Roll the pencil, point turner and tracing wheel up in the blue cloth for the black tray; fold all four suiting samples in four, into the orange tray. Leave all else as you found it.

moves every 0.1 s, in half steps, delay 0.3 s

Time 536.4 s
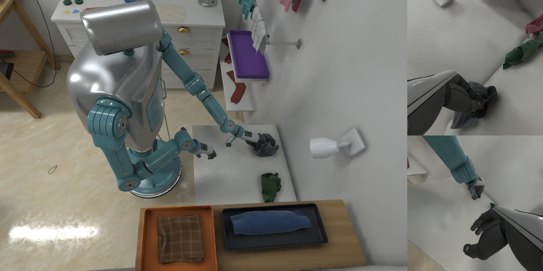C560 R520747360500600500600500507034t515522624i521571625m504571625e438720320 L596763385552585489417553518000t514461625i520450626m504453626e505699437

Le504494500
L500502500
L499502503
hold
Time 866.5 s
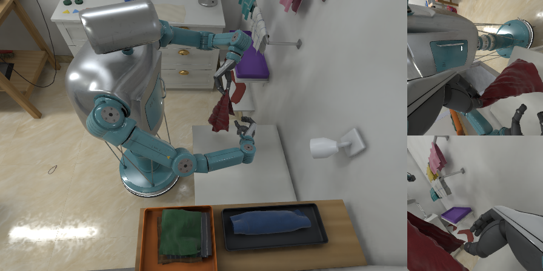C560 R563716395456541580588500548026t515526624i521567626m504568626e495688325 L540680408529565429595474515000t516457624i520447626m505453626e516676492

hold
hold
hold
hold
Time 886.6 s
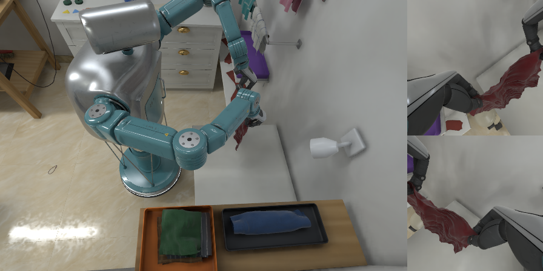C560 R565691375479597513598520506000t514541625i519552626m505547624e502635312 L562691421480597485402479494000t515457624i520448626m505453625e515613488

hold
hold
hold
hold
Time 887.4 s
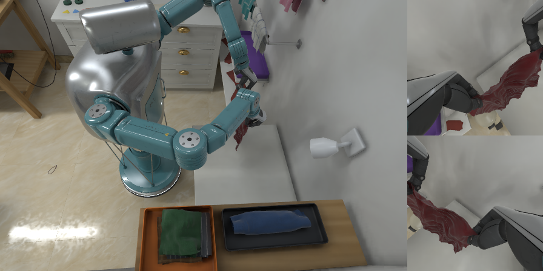C560 R565691375480597513598520506000t514541625i519552626m505547624e502635312 L562691421480597485402479494000t515457624i520448626m505453625e515613488

hold
hold
hold
R505510502499500498500 L506510504499500498500e506518508
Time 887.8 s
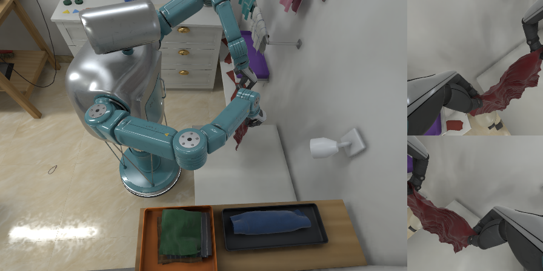C560 R565691375479597513598520506000t514541625i519552626m505547624e502635312 L562691421480597485402479494000t515457624i520448626m505453625e515613488

R513520505500500496500 L513522510500500496500e511538519
R518526505500500496500 L516528512500500496500e512542517
R518526505500500496500 L518526512500500496500e509538516
R515526504500500496500 L516524511499500494500
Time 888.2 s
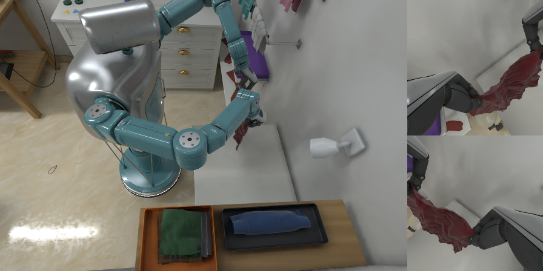C560 R566693376481597513598519506000t514541625i519552626m505547624e502636313 L563693422481597485402480494000t515457624i520448626m505453625e517617490

R515524504501500493500 L516526511499500494500
R517524504 L516528511500500496500
R517526504500500496500 L516526511500500496500
R517524504500500496500e505508511 L516526512500500496500
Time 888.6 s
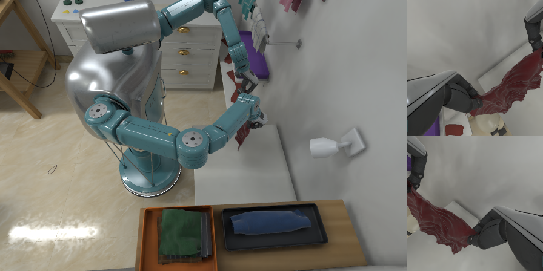C560 R569698377484598513599515506000t514541625i519552626m505547624e504639315 L567698424485598485401484494000t515457624i520448626m505453625e518623492

R515522504500500496500 L516524511500500496500
R510514502500500496500 L510514507
hold
L500500500
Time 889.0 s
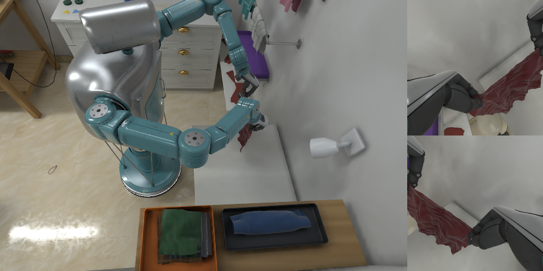C560 R573703378487598513599512506000t514541625i519551626m505547624e505642317 L570704426488598485401487494000t515457624i520448626m505453625e519626492

hold
hold
Re501524497
Re499552494
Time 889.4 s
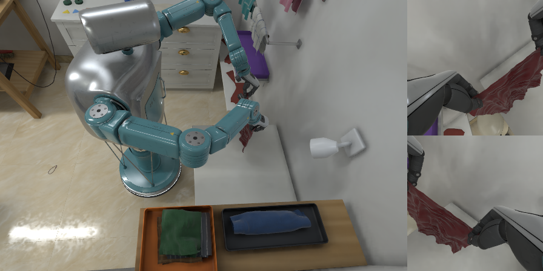C560 R573704378488598513599511506000t514541625i519551626m505547624e505642317 L571704427488598485401487494000t515457624i520448626m505453625e519627492

R500500500e498566496
Re496568502
Re497566508
Re495566513
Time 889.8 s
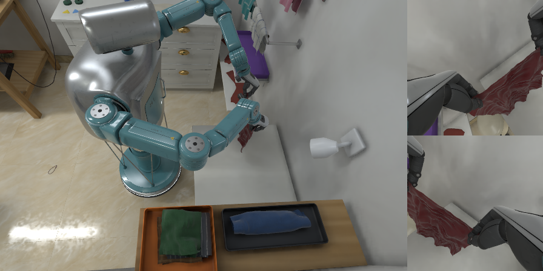C560 R573704378488598513599511506000t514541625i519551626m505547624e504651316 L571704427488598485401487494000t515457624i520448626m505453625e519627492

Re494568520
Re492566527
Re490562533
Re491556539
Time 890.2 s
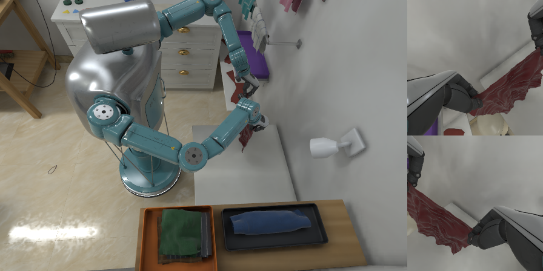C560 R573704378488598513599511506000t514541625i519551626m505547624e503665319 L571704427488598485401487494000t515457624i520448626m505453625e519627492

Re491552543
Re489550549
Re488546553
Re488540558
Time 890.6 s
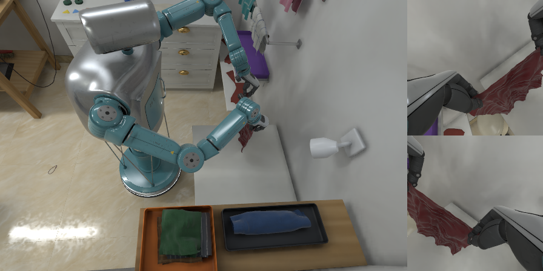C560 R573704378488598514599511506000t514541625i519551626m505547624e501677326 L571704427488598485401487494000t515457624i520448626m505453625e519627492

Re487532560
Re487526565
R500500500e488520558
Re495510533
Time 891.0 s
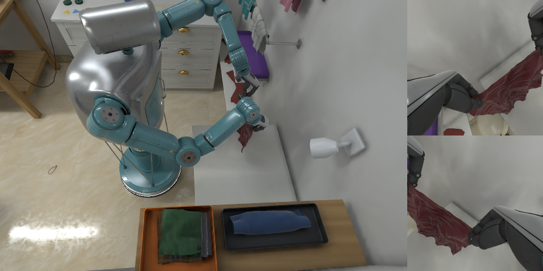C560 R573704378488598514599511506000t514541625i519551626m505547624e498686338 L571704427488598485401487494000t515457624i520448626m505453625e519627492

hold
hold
hold
hold
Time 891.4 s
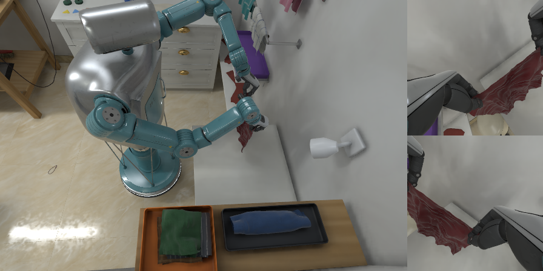C560 R573704378488598513599511506000t514541625i519551626m505547624e496689345 L571704427488598485401487494000t515457624i520448626m505453625e519627492

R500502500 L500502500
R503508501 L503508501
R506516504e499500494 L506514499501500497500e504516500
R509522505e500500489 L509516500e505522502
R508522503499500498500e499502487 L507518501e503522503
R506522504e500504489 L507518501499500498500e504518500
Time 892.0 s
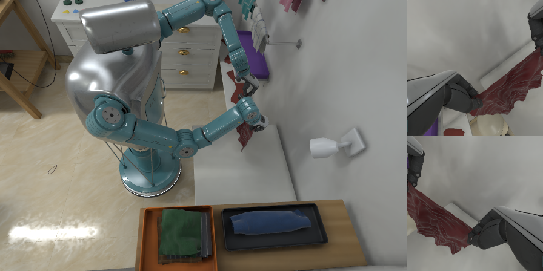C560 R574705378488598513599511506000t514541625i519551626m505547624e496689345 L571705427488598486401487494000t515457624i520448626m505453625e520628492

R506520504501500497500e498502490 L506516499
R501520502e497506488 L502516499
R494520501e494508485 L495518498
R491522500e494512485 L489520500
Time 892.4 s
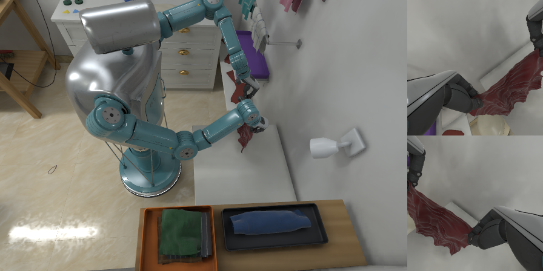C560 R575710379489599513599510506000t514541625i519551626m505547624e496689343 L573709427490598485401489494000t515457624i520448626m505453625e520632492

R491520500e492510486 L489518500
R491522500e494510485 L489518500
R489520500e493508484 L490518498
R481518497e490512476 L482518499
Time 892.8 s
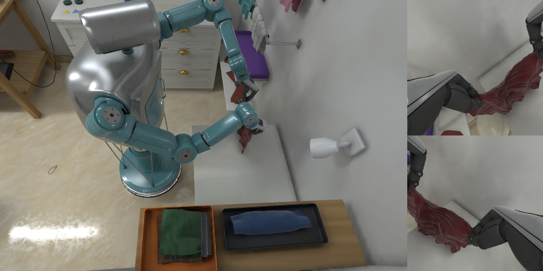C560 R574715379490599513599509506000t514541625i519551626m505547624e495691339 L571713427490598485401489494000t515457624i520448626m505453625e521634492

R474516496e487514471 L475516498
R469518498e484518474 L469516498
R469516498 L469516498
R471516498501500502500e485514480 L469516498
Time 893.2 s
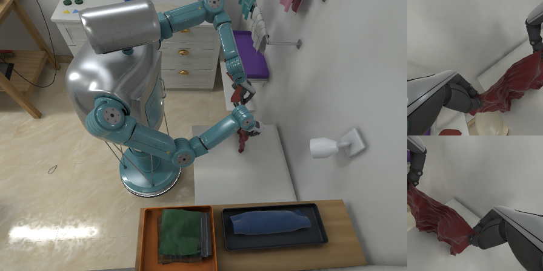C560 R570719378490599513599509506000t514541625i519551626m505547624e492694335 L568717426490598485401489494000t515457624i520448626m505453625e521635493

R471516498499500503500e489506474 L471516498501500502500
R469516498500500504500e488508477 L471516498
R469518498500500504500 L471516498500500504500
R471516498500500504500 L469516498
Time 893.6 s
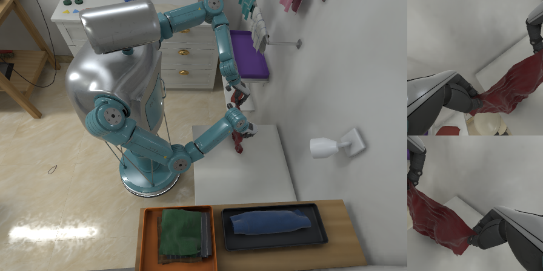C560 R565722378490599513599510506000t514541625i519551626m505547624e489697330 L562720426490598485401489494000t515457624i520448626m505453625e521637494

R471514498500500504500 L469516498500500504500
R466516497 L468516497
R466516497500500504500 L466516497500500504500
R464516498e484508479 L464518498
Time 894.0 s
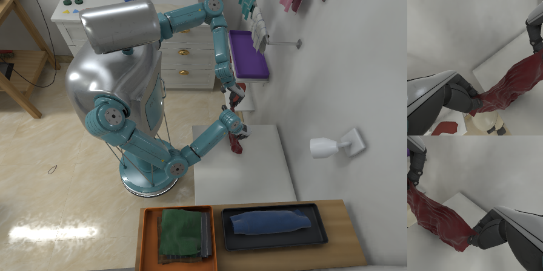C560 R558725378487598513599513506000t514541625i519552626m505547624e486700327 L555723426488598485401487494000t515457624i520448626m505453625e521639494

R464516498500500504500e487502471 L464518498500500504500
R463518496500500504500e484506474 L463518496
R463516496500500504500 L463518496500500504500
R464516498500500504500 L462518499
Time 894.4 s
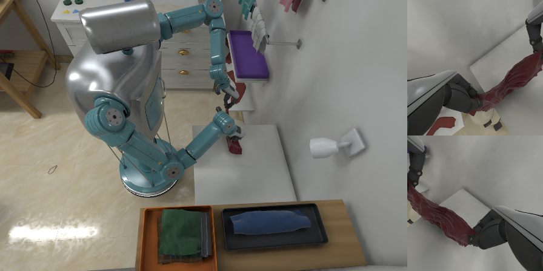C560 R551728377485598513599515506000t514541625i519552626m505547624e482702323 L548727425485598485402484494000t515457624i520448626m505453625e521641495

R464516498 L464516498500500504500
R466516497499500503500 L466516497
R471514498499500503500 L471516498
R473514499500500504500 L471516500501500502500
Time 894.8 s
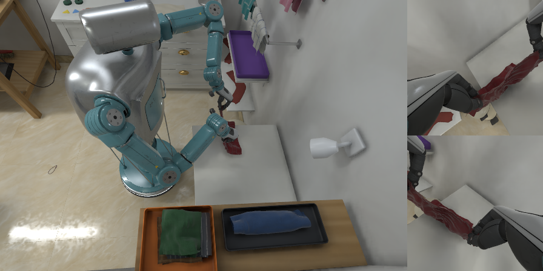C560 R543732377482597513598518506000t514541625i519552626m505547624e477705320 L540731425483597485402481494000t515457624i520448626m505453625e521644495

R473516499 L471516500
R471514500 L472516497499500503500
R471514498499500503500 L472516497499500503500
R473514499 L473516499500500504500
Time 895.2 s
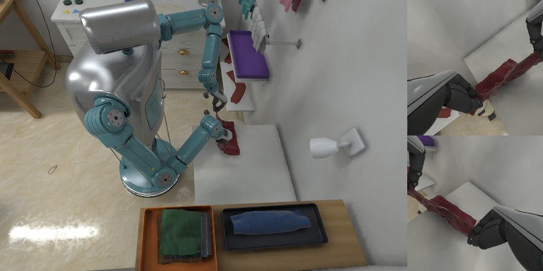C560 R536735376480597513598520506000t514541625i519552626m505547624e473707319 L534734424481597485402480494000t515457624i520448626m505453625e521647494

R475516498499500503500 L473518499
R478522499 L478524499
R482528499502500504500 L482528499501500502500e496534502
R484530498 L485532500
